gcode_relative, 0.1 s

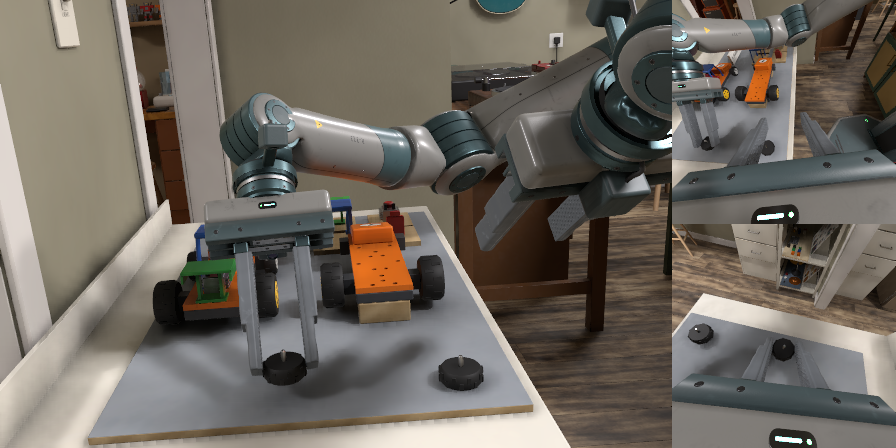R 767 43 49, 6 69 -72, 100 -8 0, 40. L 540 77 155, -1 -77 -64, -100 1 0, 61. Camera 813 598 343, -18 -94 -29, -98 21 -7

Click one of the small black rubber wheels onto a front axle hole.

T1 G91 G1 X-11.1 Y-11.6 Z13.5 A-3.6 B-0.6 C0.8 S30.3
T2 G91 G1 X-0.2 Y-0.6 Z-0.2
